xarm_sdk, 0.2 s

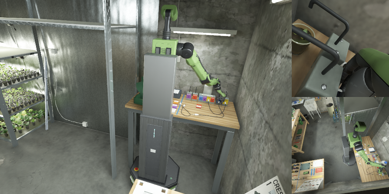R 449 -545 928, -1 14 -99, -17 -98 -13, 7, tips 13 35 124, 24 57 126, 6 56 127, -10 43 56. Base. Camera -1388 -254 1688, 88 25 -40, 28 -96 4
arm.set_servo_cartesian([448.6, -544.7, 928.2, -172.4, 1.9, -9.8])
arm.set_gripper_position(58)
arm.move_thumb(12.7, 34.7, 124.3)
arm.move_index(23.7, 56.6, 126.0)
arm.move_middle(6.1, 55.9, 126.8)
arm.move_ring(-10.0, 43.4, 55.9)
base.move(0.0, 0.0, 0.0)

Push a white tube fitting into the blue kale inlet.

arm.set_servo_cartesian([445.0, -546.8, 925.9, -173.2, 1.1, -9.8])
arm.set_gripper_position(0)
arm.move_thumb(22.3, 83.0, 94.2)
arm.move_index(18.0, 29.5, 111.6)
arm.move_middle(3.5, 28.0, 108.6)
arm.move_ring(-10.0, 43.4, 56.0)
base.move(0.2, 0.0, 0.0)
